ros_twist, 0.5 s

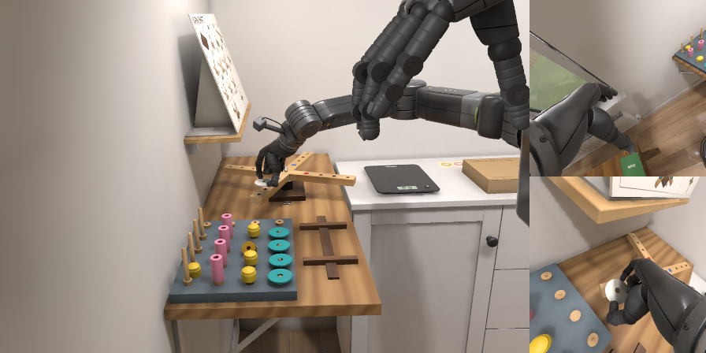R 588 -410 103, 23 13 -97, 47 -88 -1, 28, tips 16 17 107, 16 77 108, 7 44 64, -10 41 57, -22 41 52. L 366 329 443, 0 0 -100, -100 0 0, 96, tips 15 12 123, 21 -106 124, 4 -106 125, -13 -107 122, -28 -104 102. Base. Camera 472 685 526, 10 -93 -34, -100 -8 -5

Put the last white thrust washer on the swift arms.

right_twist: {linear: {x: -0.057, y: -0.220, z: 0.022}, angular: {x: 0.01, y: 0.00, z: -0.08}}
right_gripper: {position: 0.013}
right_thumb: {thumb_x: 0.000, thumb_y: 0.000, thumb_z: 0.000}
right_index: {index_x: 0.000, index_y: 0.000, index_z: 0.000}
right_middle: {middle_x: 0.000, middle_y: 0.000, middle_z: 0.000}
right_ring: {ring_x: -0.002, ring_y: 0.001, ring_z: -0.001}
right_little: {little_x: 0.000, little_y: 0.000, little_z: 0.000}
left_twist: {linear: {x: 0.000, y: -0.001, z: 0.000}, angular: {x: 0.00, y: 0.00, z: 0.00}}
left_gripper: {position: 0.096}
left_thumb: {thumb_x: 0.000, thumb_y: 0.000, thumb_z: 0.000}
left_index: {index_x: 0.000, index_y: 0.000, index_z: 0.000}
left_middle: {middle_x: 0.000, middle_y: 0.000, middle_z: 0.000}
left_ring: {ring_x: 0.000, ring_y: 0.000, ring_z: 0.000}
left_little: {little_x: 0.000, little_y: 0.000, little_z: 0.000}
cmd_vel: {linear: {x: 0.000, y: 0.000}, angular: {z: 0.000}}
